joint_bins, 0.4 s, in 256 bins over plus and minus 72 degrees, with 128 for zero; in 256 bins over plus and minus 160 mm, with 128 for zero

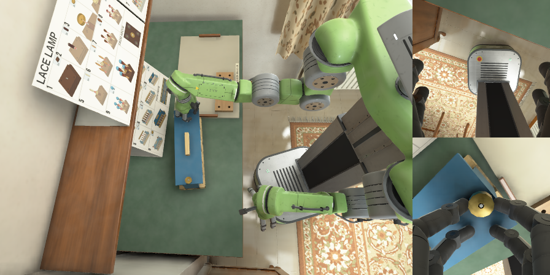R joints 19 -6 89 22 133 130 -105, 537 -351 154, 1 0 -100, -78 -63 0, 25, tips 18 -20 147, 18 21 147, -18 17 146, -18 -16 146. L joints -16 -55 94 81 105 165 -149, 374 120 178, 1 0 -100, 0 -100 0, 126, tips 18 74 147, 18 -74 147, -18 -74 147, -18 74 147. Torso joints 752. Base. Camera 514 168 1213, -2 -34 -94, -96 27 -8

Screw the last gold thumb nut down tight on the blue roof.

128 128 128 128 128 128 128 54 128 128 128 128 129 128 128 124 128 128 133 128 128 128 128 128 128 128 128 255 128 128 128 128 128 128 128 128 128 128 128 128 128 128 128 128
